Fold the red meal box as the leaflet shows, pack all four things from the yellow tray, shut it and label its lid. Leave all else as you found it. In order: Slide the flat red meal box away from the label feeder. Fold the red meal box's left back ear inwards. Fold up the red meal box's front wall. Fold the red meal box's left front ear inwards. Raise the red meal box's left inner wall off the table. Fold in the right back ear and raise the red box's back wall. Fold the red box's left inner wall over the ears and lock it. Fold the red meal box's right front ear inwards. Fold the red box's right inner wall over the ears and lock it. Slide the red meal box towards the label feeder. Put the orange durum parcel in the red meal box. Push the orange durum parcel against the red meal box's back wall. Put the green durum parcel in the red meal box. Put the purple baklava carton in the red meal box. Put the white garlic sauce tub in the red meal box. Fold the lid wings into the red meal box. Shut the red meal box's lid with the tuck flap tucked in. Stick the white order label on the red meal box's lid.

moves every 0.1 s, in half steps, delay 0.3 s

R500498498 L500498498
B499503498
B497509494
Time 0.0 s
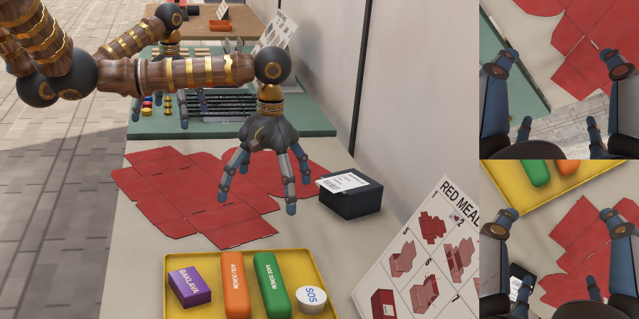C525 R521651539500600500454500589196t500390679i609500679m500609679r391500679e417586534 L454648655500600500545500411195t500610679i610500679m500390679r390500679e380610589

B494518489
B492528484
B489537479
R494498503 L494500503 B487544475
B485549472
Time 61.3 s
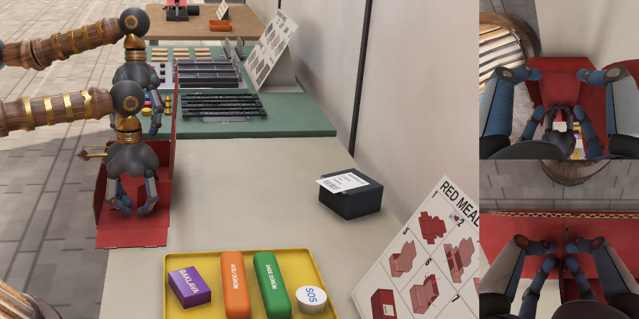C525 R441676557501600502561498579032t500476674i527505675m504528675r475501675e345602516 L435648618501599484563511577100t500560679i560500679m500440678r440500679e333602631

R496488504 L494586521
R495488507i503499501m499503501 L493582511
R484492505t500498501i503500501r498500501 L488554505
R476496502t500499500i502500500m500502501 L482524500
R474500500 L480508498
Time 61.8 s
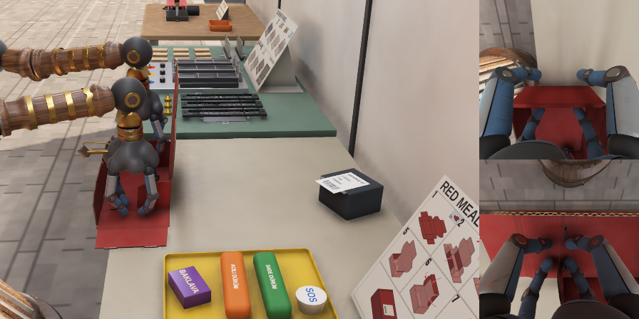C525 R441674558500600500562500578044t500468679i531500679m500531678r468500678e346602516 L435667626498599510563494577100t500560679i560500679m500440678r440500679e333602629

R478500498 L478502498
R480500498 L478500498
R480502498 L478502496500498500500
R482502498 L482502498
R488498499500502500500 L486502499
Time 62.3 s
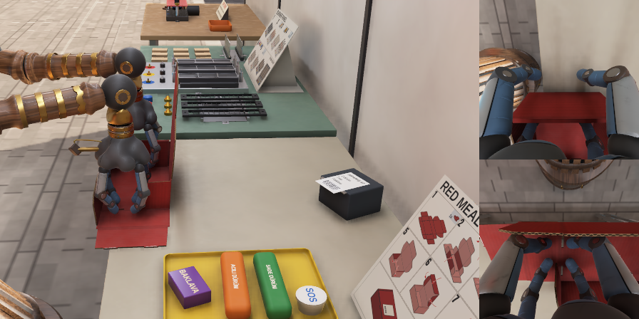C525 R435673558500600500562500578048t500467679i534500679m500534679r467500679e341602515 L430672626499599510563493577100t500560679i560500679m500440678r440500679e328602630

R502486500 L499508506
R514470501 L509516513
R512442501 L509524511
R500418500t500502500i498500500m500497500r503500500 L503528506
R488408497t500508500i492500500m500491500r509500500 L496530504
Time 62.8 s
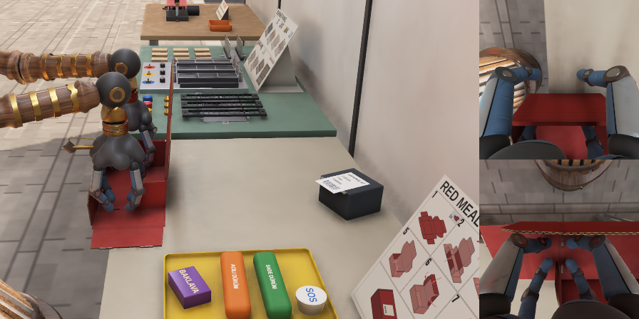C525 R433671558500600500563500578048t500467679i534500679m500534679r467500679e339603514 L428673627499599510562493578100t500560679i560500679m500440678r440500679e325602631

R477414494500500498500t500511500i488500500m500488500r513500500 Lm497502502r496501502
R463448485507500489500t500511500i488500500m500489500r508500500 Lr495501503
R446480477514502481500t500506497i491500496m500490495r510500495 Lm495501503
R437494472520504476500t500501500i498500499m500497499r503500499 L494526505m495502503r494501503
R435500472520504476500t500503499i495500498m500495498r506500498 Lm494502503r493502504
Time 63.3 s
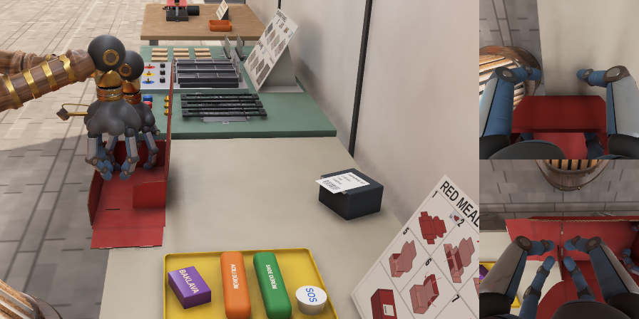C525 R431650557503600502563497578030t500476679i525500679m500525679r476500680e339602514 L430675627499600507563496578101t500560679i560500679m503439677r443500677e327602631

R439512471520504474500t500510496i486500494m500487494r514500494 Lm494502503r492502504
R443522471520502474500t500499501i502500501m500502501r498500501e361454454 Lm493502503
R445530471518502476500t500499501i501500501m500501501r499500501e371448456 Lr491501504
R455562470511502485500t500503498i495500497m500494497r506500497 Lm493501503
R473594466505502493500t500499500i502500501m500502501r499500501 Lr490501503
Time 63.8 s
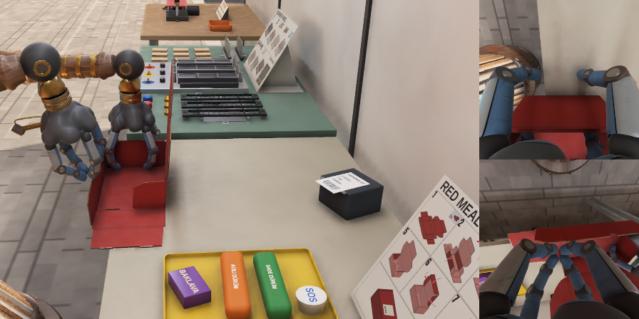C525 R415650550525595519561469573008t500485675i513500675m500512675r488500675e305598504 L429675627499600506563496578100t500560679i560500679m502440678r443500678e327602631

R511576467509500505500t500497502i504500503m500505503r495500503 Lm493501502
R550538471513496515500 Lm493501502r490501503
R577512491516492523500i503500502 Lr490501503
R585500512517492529500 Lr489501502
R582494537513490531500m499502501e645544529 Lm493500501
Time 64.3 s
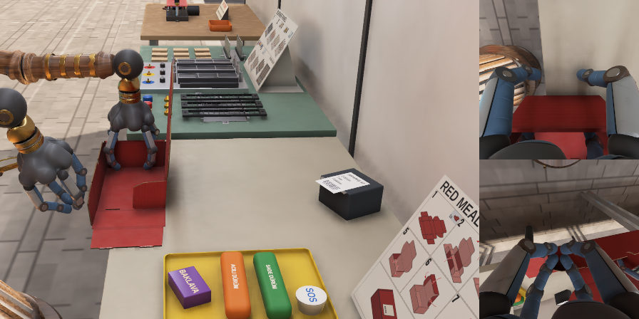C525 R410666541531591529559458569017t500481678i518500678m500517678r483500678e287590497 L429674627499600505563496578100t500560679i560500679m501441679r442500679e327602631

R573494556507488532500m498503501 Lr488500502
R557500571497486534500 Lm492500501
R540504581487486535500m499503501 Lr487500503
R510506583482488528500m500501501
R481510580482492518500i503503501m501500500 Lr486500503
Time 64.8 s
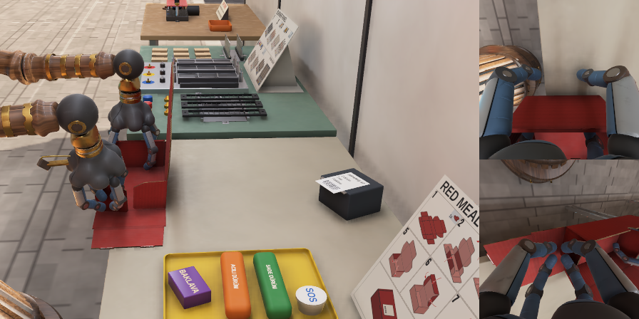C525 R429666549503591541563466570019t500480679i519500679m500519678r481500679e321601504 L429675627499600505563497577100t500560679i560500679m501440679r442500678e327602631

R465512561489496509500
R467506537496498504500i504501502 Lm491502502r485501503
R492490503
R520472476500500500500i505498502 Lr485502503
R527442469 Lr485502503
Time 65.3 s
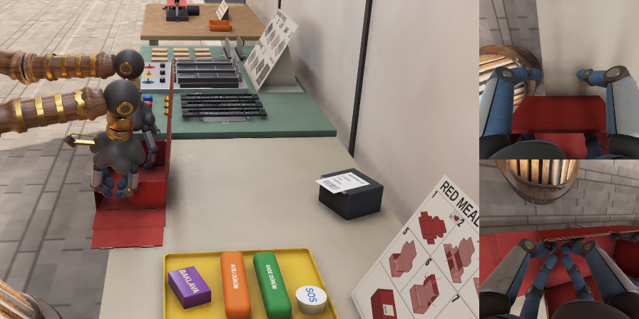C525 R427669568483594529562487578021t500480679i518502678m500520679r481500679e342603513 L429675627499600505564497577101t500560679i560500679m501439679r442499678e327602631

R518420476
R507428485i500499500
R503452492i499500500 Lr484502503
R504476496i498500499 Lm491502501
hold
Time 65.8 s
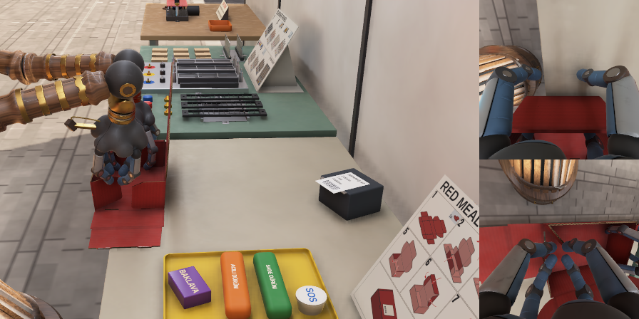C525 R431655563483594530562487577021t500480679i522500680m500520679r481500679e344602514 L429675627499600505564497577101t500560679i560500679m500440679r441499678e327602631

Lr484503503
hold
R500500500
Lr483503503
R497500494499500494500t500496500i504500500m500504500r495500500
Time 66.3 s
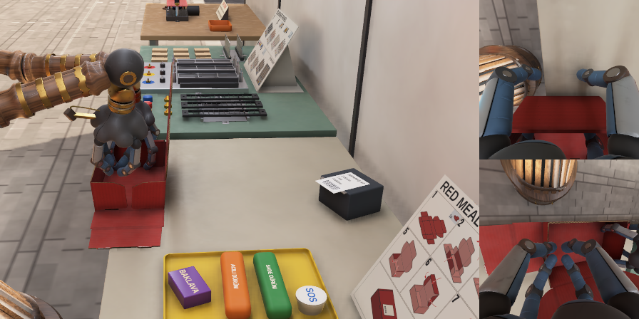C525 R431651562482594529562487578021t500480679i520500679m500520679r481500679e345602514 L429675627499600505564497577100t500560679i560500679m500440679r441499678e327602631

R489500473498498474500t500492500i508500500m500508500r491500500
R480500454498498456500t500493500m500507500r492500500
R475500444497498448500
R477500444497498448500 Lr482503503
R477502448497498448500
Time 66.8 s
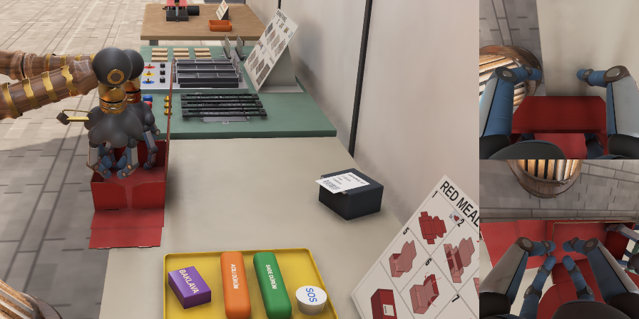C525 R430651558494596528559480578031t500474679i525500678m500525679r475500679e339603511 L429675627499600505564497577101t500560679i560500679m500440679r441499678e326602631

R479504448497498448500
R479504448497498448500e363446452 Lr482503503
R479504448497500450500e374440457 Lr482503503
R480510452497500450500e388438458 Lr482503504
R480514454498498452500e406438462
